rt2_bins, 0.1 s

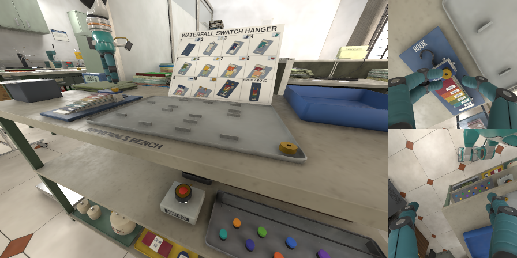R 286 -240 256, 0 -1 -100, 0 100 -1, 126, tips 0 -75 146, 12 74 147, -12 74 147. L 333 594 76, 0 0 -100, -25 -97 0, 31, tips 0 24 129, 12 -23 131, -12 -23 131. Base. Camera 161 61 138, 66 60 -45, 67 -74 0

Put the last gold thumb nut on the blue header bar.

0 128 128 128 128 128 128 0 128 128 128 128 128 128 128 128 128 130 107 128 128 128 125 191 128 128 128 128 128 128 128 128 128 128 128 128
